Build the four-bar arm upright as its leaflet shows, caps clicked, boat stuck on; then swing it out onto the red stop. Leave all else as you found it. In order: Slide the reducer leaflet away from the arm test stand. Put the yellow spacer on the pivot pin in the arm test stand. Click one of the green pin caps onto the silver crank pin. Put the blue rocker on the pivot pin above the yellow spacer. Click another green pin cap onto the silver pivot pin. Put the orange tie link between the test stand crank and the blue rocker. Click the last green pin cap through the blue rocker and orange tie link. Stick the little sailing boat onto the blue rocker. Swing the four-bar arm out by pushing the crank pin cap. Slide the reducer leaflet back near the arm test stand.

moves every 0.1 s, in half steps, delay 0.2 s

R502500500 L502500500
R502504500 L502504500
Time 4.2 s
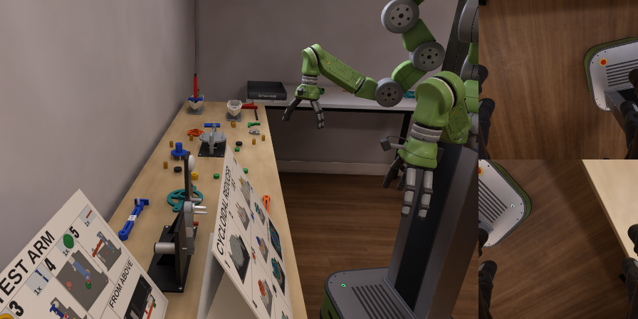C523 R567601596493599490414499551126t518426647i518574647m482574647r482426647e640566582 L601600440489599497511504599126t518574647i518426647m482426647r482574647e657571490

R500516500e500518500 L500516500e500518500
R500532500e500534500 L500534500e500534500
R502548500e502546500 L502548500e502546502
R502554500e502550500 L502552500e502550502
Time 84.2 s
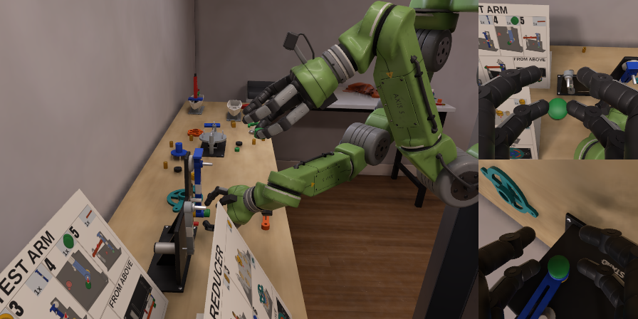C523 R488624455436559550499564423040t518472647i518528647m482527646r482473647e586578472 L508544403421562500501500600032t518525647i518476647m482484645r482516645e603568405

R551484553498456460500
R550482560500450456500m500501500
R548482558500448454500
R545484556500448454500
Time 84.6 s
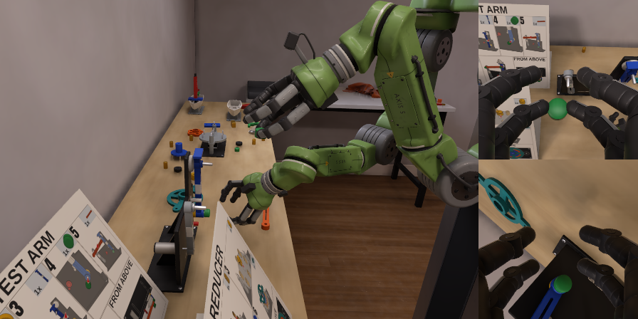C523 R500623462440573534531560426040t518472647i518528647m482527646r482472647e598582484 L509544403421562501501500600032t518525647i518476647m482484645r482516645e603568405

R545482554498448454500
R547484556498448452500
R547484556500448452500
R545484556500448452500
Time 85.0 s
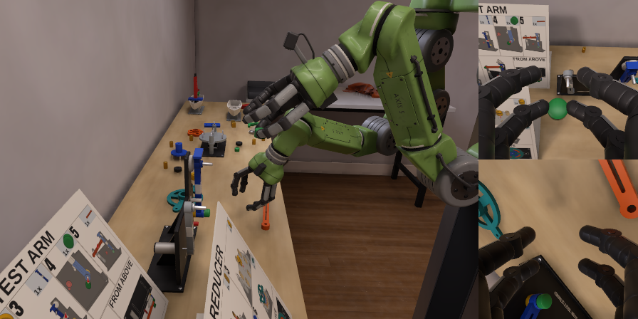C523 R510620473458590513573542446040t518472647i518528647m482528646r482472647e605579495 L509544403421562501501500600032t518525647i518476647m482484645r482516645e603568405

R543486554500450454500
R543490550500452456500e469466511
R534506539499462464500e472484507
R518528520498480480500
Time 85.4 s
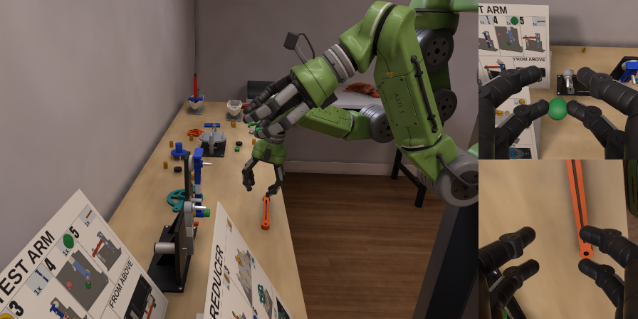C523 R520617483487599502597513478040t518472647i518528647m482528646r482472647e602571499 L509544403421562500501500600032t518525647i518476647m482484645r482516645e603568405

R509534507501492492500
R504518502
R502502502500500500500
R502500502
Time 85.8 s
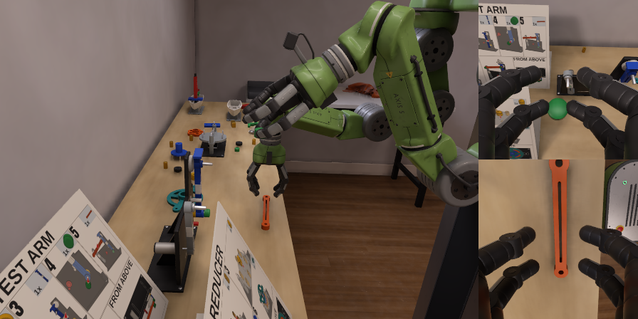C523 R524622487500600500600500492040t518472647i518528647m482528646r482472647e599571500 L509544403421562500501500600032t518525647i518476647m482484645r482516645e603567405

hold
R502508500t500505500i500495500m500496500r500505500
R504524500
R504538500m500496500
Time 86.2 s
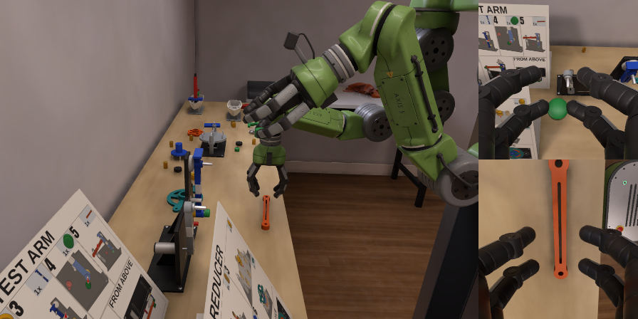C523 R524622487500600500600500492040t518472647i518528647m482528646r482472647e599571500 L509544403421562500501500600032t518525647i518476647m482484645r482516645e603567405

R504542500t500504499i500495499m500495499r500505499
R504542500t500509497i500487496m500487496r500513496
R504544500t500500501i500501500m500499500r500500501
R502540502t500497501i500504501r500497501
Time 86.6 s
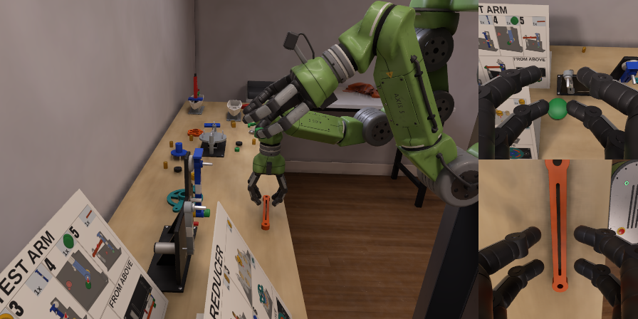C523 R524630487500600500600500492028t518478646i518522646m482523646r482478646e600574501 L509544403421562500501500600032t518525647i518476647m482484645r482516645e603567405

R502530502i500507502
R502518502m500503501
R502508500
hold
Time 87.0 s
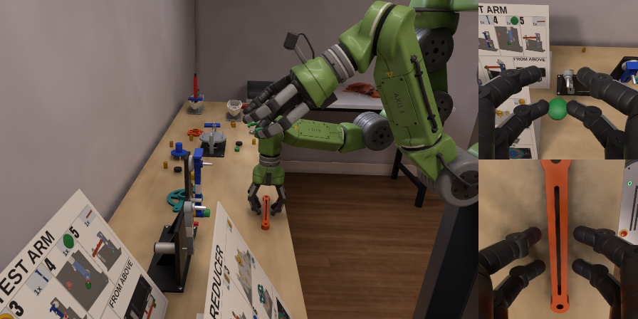C523 R525638487501600500600499492030t518477647i518522646m482522646r482478646e600578501 L509544403421562500501500600032t518525647i518476647m482484645r482516645e603567405

hold
Rt500505500i500496500m500496500r500504500
hold
Rt500505500i500496500m500496500r500504500
Rt500505500i500496500m500496500r500504500
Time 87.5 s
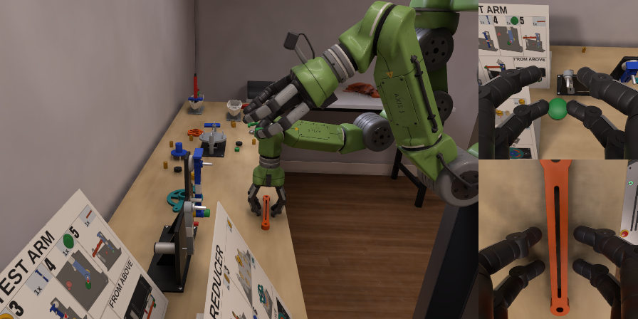C523 R525639487500600500600500492027t518479647i518521646m482521646r482479646e600578501 L509544403421562500501500600032t518525647i518476647m482484645r482516645e603567405

Rt500505500i500496500m500496500r500504500
Rt500503500i500496500m500496500r500504500
Rt500505498i500492498m500492498r500508498
Rt500515494i500479491m500479491r500520491
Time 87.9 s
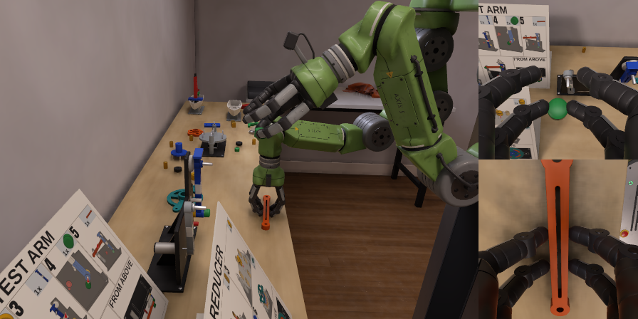C523 R525639487500600500600500492017t518485647i518517647m482517646r482484646e600578501 L509544403421562500501500600032t518525647i518476647m482484645r482516645e603567405

Rt500522489i500470484m500470484r500529484
Rt500518491i500474487m500475487r500525487
Rt500515492i500477489m500478489r500522489
Rt500514493i500479490m500480491r500520491
Rt500513494i500480491m500481491r500519491
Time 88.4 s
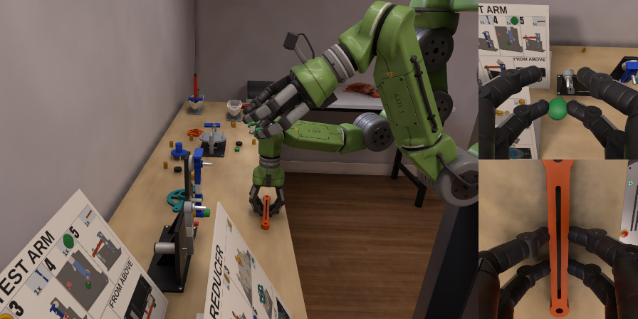C523 R525639487500600500600500492012t518487646i518515646m482514646r482486645e600578501 L509544403421562500501500600032t518525647i518476647m482484645r482516645e603567405

Rt500514494i500479490m500480491r500520491
Rt500515493i500478489m500479490r500521490
Rm500478490
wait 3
R502494500
R502470498
R499446494504494502500
R494440478517472508500
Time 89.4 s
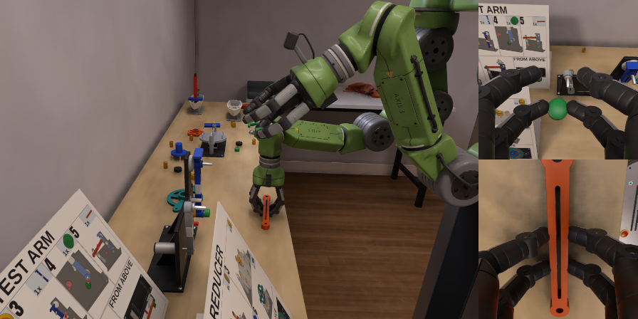C523 R525639487500600500600500492012t518487646i518515646m482514646r482486645e601578501 L509544403421562500501500600032t518525647i518476647m482484645r482516645e603567405

R490448461529452513500
R485456451538440515500
R483464449541436514500
R483468449541436512500
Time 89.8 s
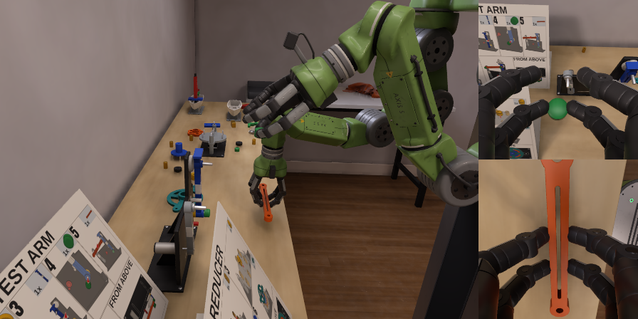C523 R523628483493599511599505511012t518487646i518515646m482514646r482486645e601574498 L509544403421562500501500600032t518525647i518476647m482484645r482516645e603567405

R485466449543436510500
R485468451545436510500
R485468451545436510500
R485468451547438508500
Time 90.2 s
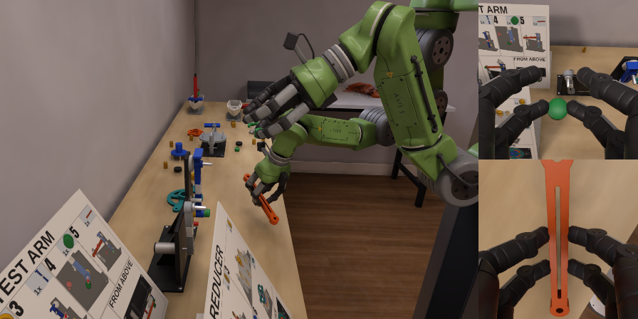C523 R518620473475591533583503556012t518487646i518515646m482514646r482486645e601571491 L509544403421562500501500600032t518525647i518476647m482484645r482516645e603567405

R486468453549440508500
R486470453551440507500
R486470453551442507500
R486470455553444507500
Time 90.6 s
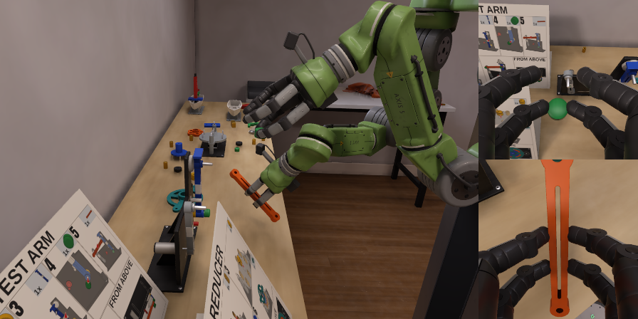C523 R514613463451574546550481585012t518487646i518515646m482514646r482486645e603570485 L509544403421562500501500600032t518525647i518476647m482484645r482516645e603567405

R486470457555446507500e513496491
R486470457557448507500
R486470457557448509500
R486472459559450509500
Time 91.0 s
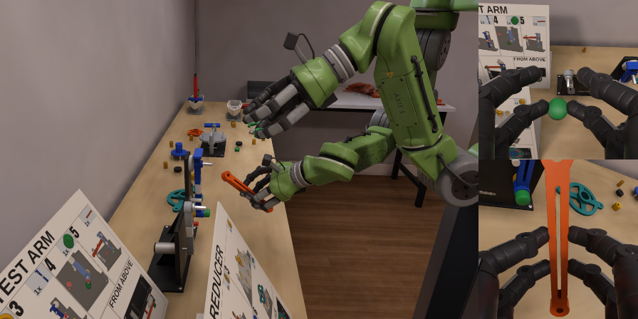C523 R510606453429554546515447584012t518487646i518515646m482514646r482486645e605569482 L509544403421562500501500600032t518525647i518476647m482484645r482516645e603567405

R486472459561452510500
R484470459561454512500
R484470459561456512500
R484470459564458514500
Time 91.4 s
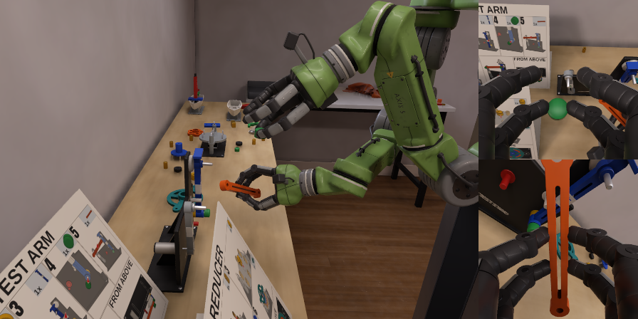C523 R506599444412531535492416554012t518487646i518515646m482514646r482486645e607570482 L509544403421562500501500600032t518525647i518476647m482484645r482516645e603567405

R484470461564458518500
R481474466558462519500
R475476470550468515500
R466484483531480509500
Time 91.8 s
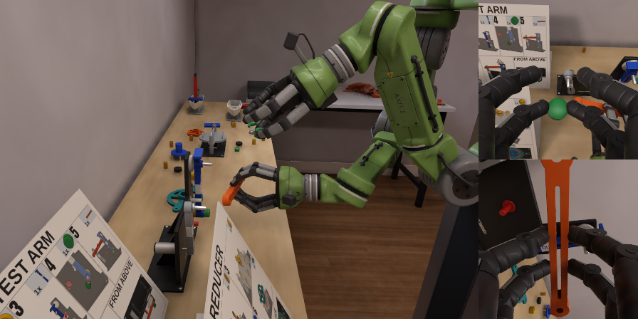C523 R501593434402509515492401507012t518487646i518515646m482514646r482486645e609571484 L509544403421562500501500600032t518525647i518476647m482484645r482516645e603567405

R461492496
R472498503502498502500
hold
hold
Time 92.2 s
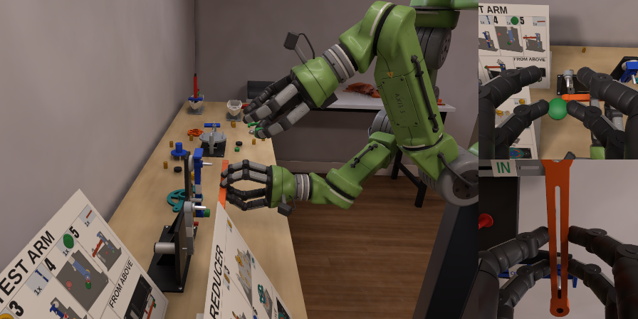C523 R494589429400501501499402482012t518487646i518515646m482514646r482486645e607571485 L509544403421562500501500600032t518525647i518476647m482484645r482516645e603567405

R504496504498500500500
hold
R500500504
R496502504
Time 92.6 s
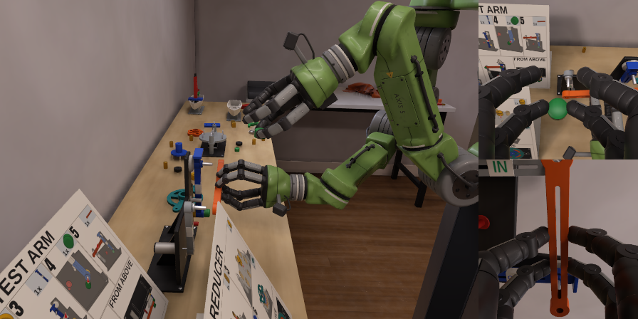C523 R493589429400500501500402482012t518487646i518515646m482514646r482486645e606571484 L509544403421562500501500600032t518525647i518476647m482484645r482516645e603567405

R492502503
R492500501
R492498501
R490498503
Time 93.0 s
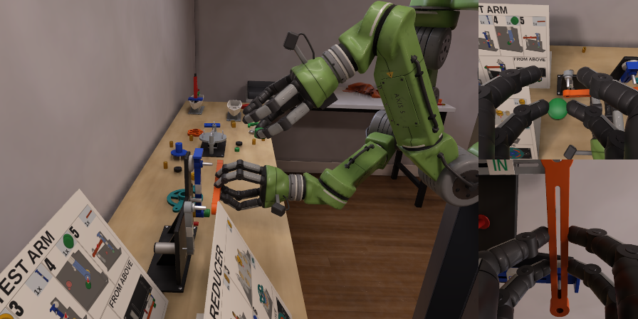C523 R492590429400500501500402482012t518487646i518515646m482514646r482486645e606572484 L509544403421562500501500600032t518525647i518476647m482484645r482516645e603567405

R490498503
R490500503
R492498501
R502498502i500477489m500477489r500522490
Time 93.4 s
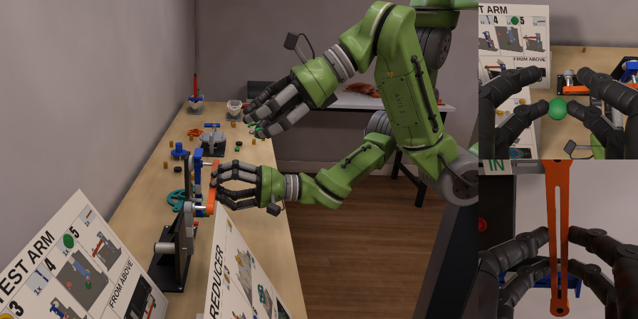C523 R490590430400500501500402482012t518487646i518515646m482514646r482486645e604572483 L509544403421562500501500600032t518525647i518476647m482484645r482516645e603567405

hold
hold
hold
hold
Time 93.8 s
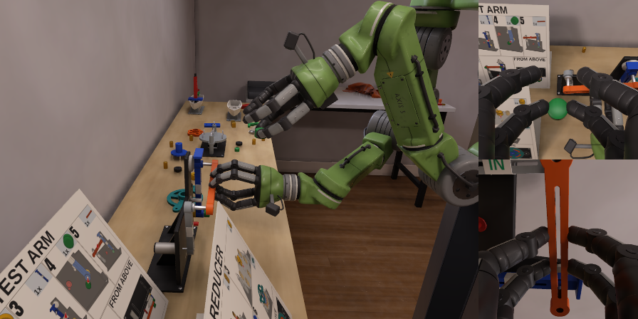C523 R489590430400500500500402482012t518486646i518514645m482514646r482486646e604572483 L509544403421562500501500600032t518525647i518476647m482484645r482516645e603567405

hold
Rt500517493i500476489m500476488r500523489
R500498500500502500500
R498500498
R494500499
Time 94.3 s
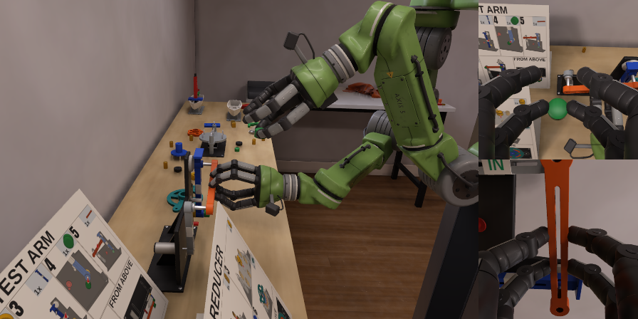C523 R489590430400500501500402482012t518486646i518514645m482514646r482486646e604572483 L509544403421562500501500600032t518525647i518476647m482484645r482516645e603567405

R490500501t500515493i500477490m500477489r500522490
R502500500
Ri500478490m500478489r500521490
hold
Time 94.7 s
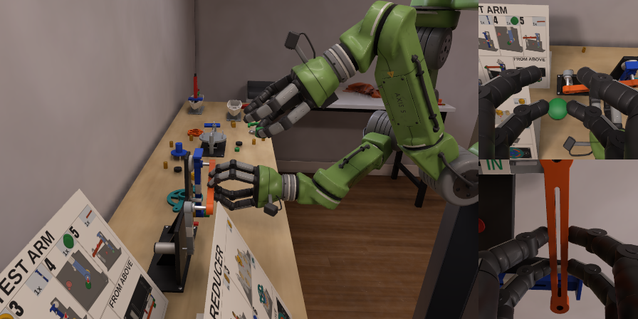C523 R488590430400500501500402482012t518487646i518514645m482514646r482486646e603571483 L509544403421562500501500600032t518525647i518476647m482484645r482516645e603567405

hold
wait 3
R498500500
R496500498500502502500
R492500499
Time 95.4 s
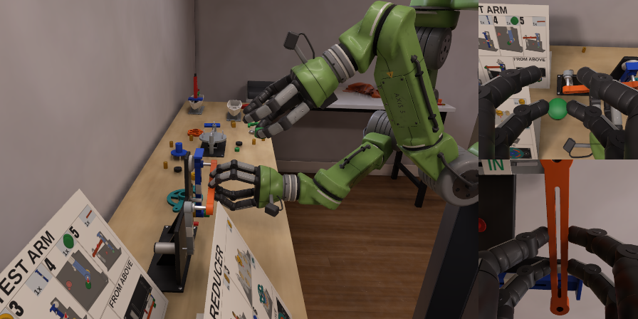C523 R489590429400500501500402482012t518487646i518515645m482514646r482486646e604571483 L509544403421562500501500600032t518525647i518476647m482484645r482516645e603567405

R488500499
R486500499
R484500497t500516493i500477490m500476488r500523489
R502500498t500517492i500476489m500475487r500525487
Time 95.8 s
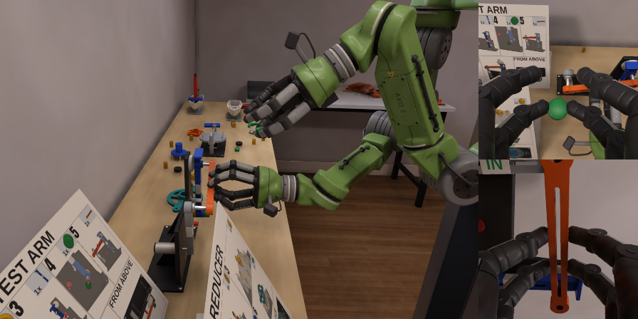C523 R488590430400499501500402481012t518487646i518514645m482514646r482486646e603572482 L509544403421562500501500600032t518525647i518476647m482484645r482516645e603567405

Ri500475488
Rt500518492
hold
hold
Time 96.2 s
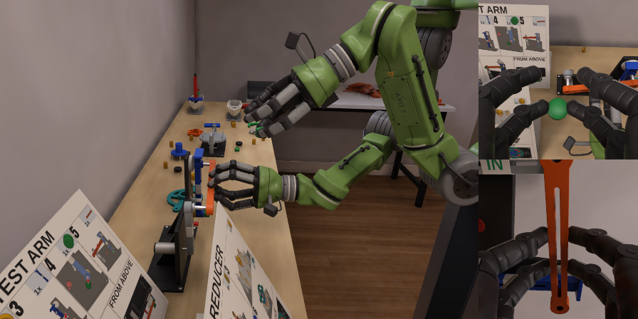C523 R488590430400499501500402482012t518486646i518514645m482514646r482486646e603572482 L509544403421562500501500600032t518525647i518476647m482484645r482516645e603567405

hold
hold
R496500498500500498500
R492500497
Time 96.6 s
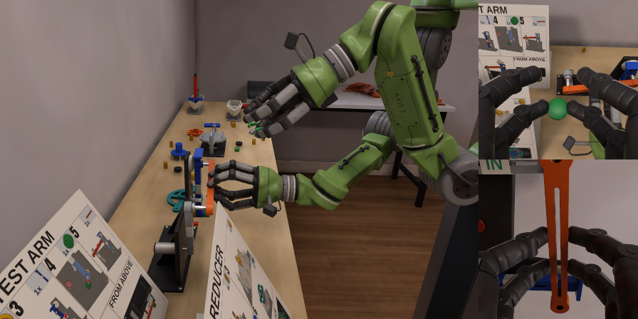C523 R488590430400499501500402482012t518486646i518514645m482514646r482486646e603572482 L509544403421562500501500600032t518525647i518476647m482484645r482516645e603567405

R488500497
R486500497
R500500498500500500500
Rt500519491i500474488m500474487r500526487
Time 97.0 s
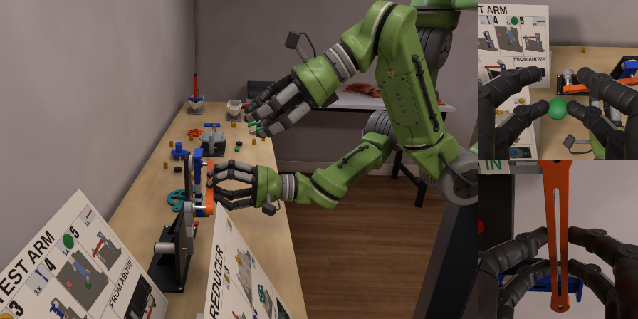C523 R488590430400500501500402482012t518486646i518514645m482514645r482486646e602571482 L509544403421562500501500600032t518525647i518476647m482484645r482516645e603567405

hold
hold
hold
hold
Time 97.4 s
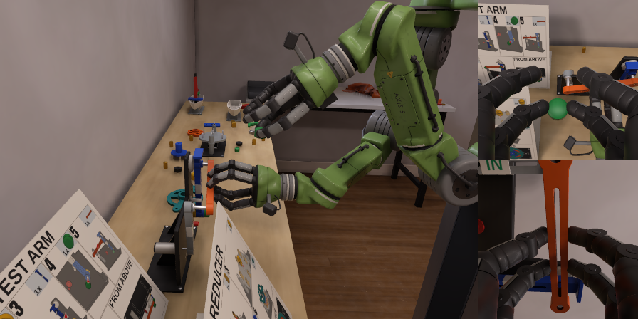C523 R488590430400500500500402482012t518486646i518514645m482514645r482486646e603571483 L509544403421562500501500600032t518525647i518476647m482484645r482516645e603567405

R500500496500504500500
R504500496
R506500497500504502500
R506498497498504502500
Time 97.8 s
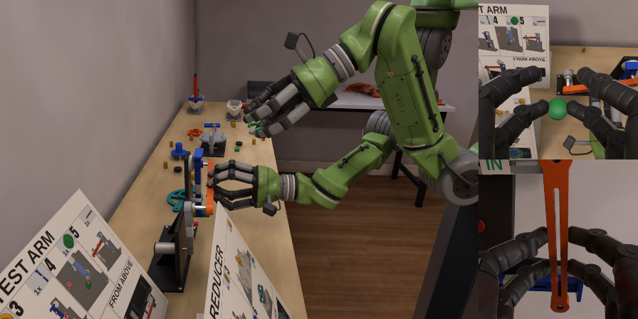C523 R488590430400500502499402482012t518486646i518514645m482514645r482486646e603571482 L509544403421562500501500600032t518525647i518476647m482484645r482516645e603567405

hold
Rt500518491i500475488m500475487r500525487
hold
hold
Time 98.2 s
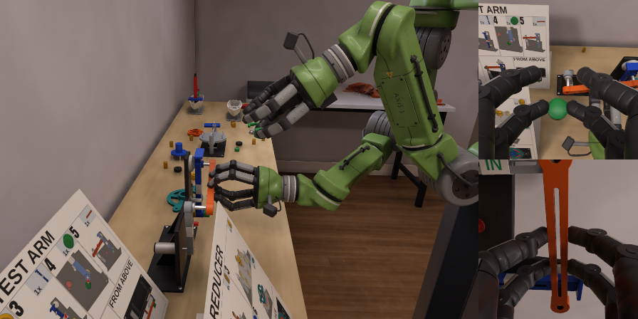C523 R488590430400500503500402482012t518486646i518514645m482514645r482486646e603572482 L509544403421562500501500600032t518525647i518476647m482484645r482516645e603567405

R506498499
R508498499500502500500
R506498501
hold
hold
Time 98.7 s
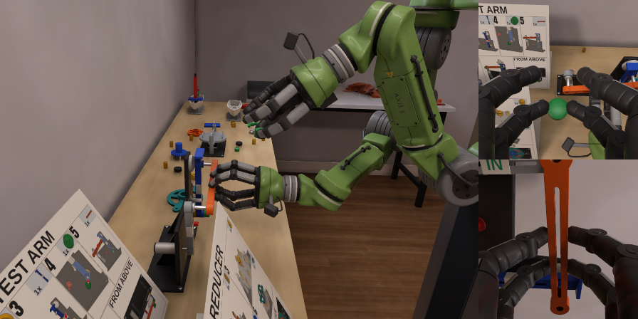C523 R489590429400500504500402482012t518486646i518514645m482514645r482486646e603571482 L509544403421562500501500600032t518525647i518476647m482484645r482516645e603567405

hold
R504498504498498500500
R504498504498496500500
R503498506
hold
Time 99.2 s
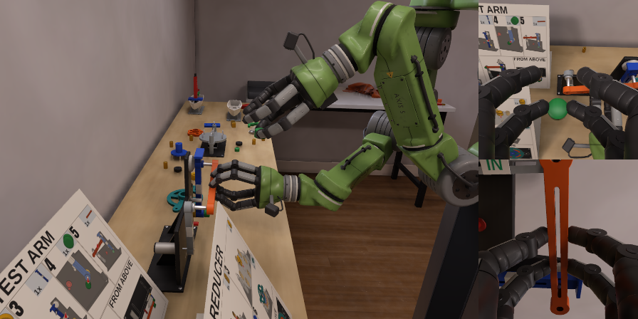C523 R490590430400500503500401483012t518486646i518514645m482514645r482486646e604572482 L509544403421562500501500600032t518525647i518476647m482484645r482516645e603567405

R500498504
hold
hold
hold
R502500502t500519491i500474487
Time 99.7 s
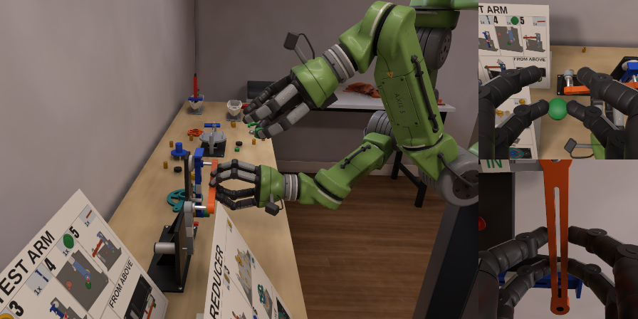C523 R489590430400500502500401483012t518486646i518514645m482514645r482486646e604572483 L509544403421562500501500600032t518525647i518476647m482484645r482516645e603567405

R502500502502502500500
R500500500
R498498500500502500500
R496498502
R496500502500502500500
hold
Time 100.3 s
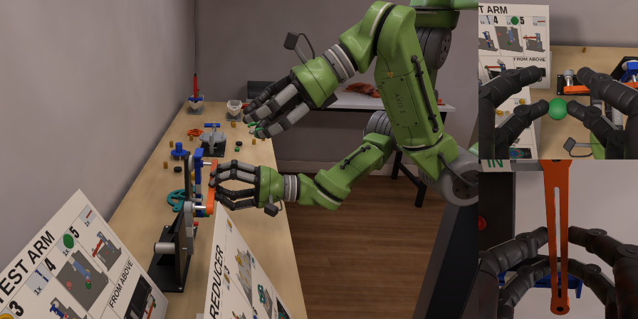C523 R489590430400500503500402482012t518486646i518514645m482514645r482486646e603571482 L509544403421562500501500600032t518525647i518476647m482484645r482516645e603567405

R500500502500502500500
hold
hold
hold
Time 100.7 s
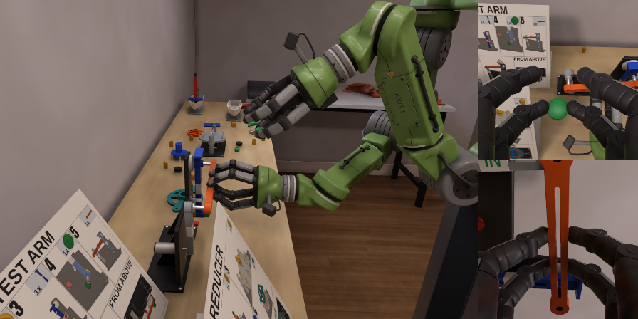C523 R488590430400500504500402482012t518487646i518514645m482514645r482486646e603571482 L509544403421562500501500600032t518525647i518476647m482484645r482516645e603567405

R498500502
R496500500498502500500
R492500501
R490500501500502500500
R490500503
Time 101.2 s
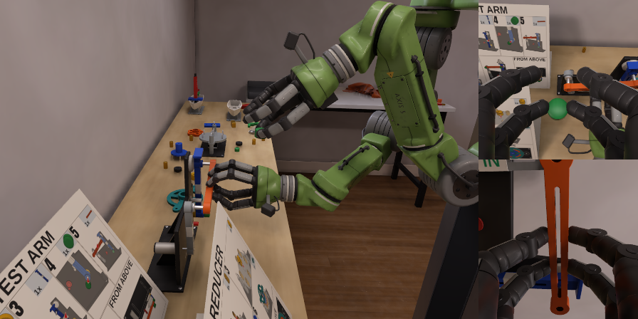C523 R488590430400500505499401483012t518486646i518514645m482514645r482486645e602571481 L509544403421562500501500600032t518525647i518476647m482484645r482516645e603567405

R490500503
R490500503
R492500503
R492500503
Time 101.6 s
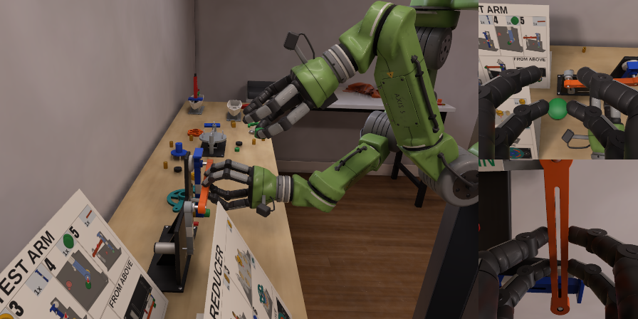C523 R485590430400500506499401483012t518487646i518514645m482514645r482486645e600571480 L509544403421562500501500600032t518525647i518476647m482484645r482516645e603567405

R492500503
R492500503
R494500503
hold
